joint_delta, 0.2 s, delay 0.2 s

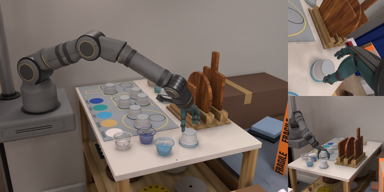R joints 39 59 5 60 38 48 -88, 576 -268 78, 2 -5 -100, 89 45 0, 68, tips 13 -1 104, 20 79 106, 5 80 106. Torso joints 539. Base. Camera 53 -1148 616, 33 86 -38, 93 -36 0

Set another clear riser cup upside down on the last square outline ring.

R503550510480505475478501t500500500i500500500m500500500 B500500500
